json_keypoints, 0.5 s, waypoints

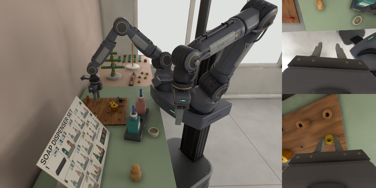R 477 -376 44, 0 0 -100, -71 -71 0, 32. L 382 292 281, 0 0 -100, -63 -78 0, 46. Base. Camera 768 644 672, -47 -73 -50, -84 54 0
{"right": {"points": [477.0, -376.2, 164.4, 495.1, -357.7, 44.3, 458.3, -394.7, 44.4]}, "left": {"points": [382.5, 292.5, 401.3, 361.7, 266.8, 281.3, 403.1, 317.9, 281.2]}, "base": [0.0, 0.0, 0.000]}

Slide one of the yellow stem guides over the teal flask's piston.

{"right": {"points": [455.8, -232.3, 272.4, 472.4, -215.3, 152.4, 438.9, -249.5, 152.5]}, "left": {"points": [382.2, 292.9, 401.2, 361.5, 267.2, 281.3, 402.8, 318.3, 281.2]}}
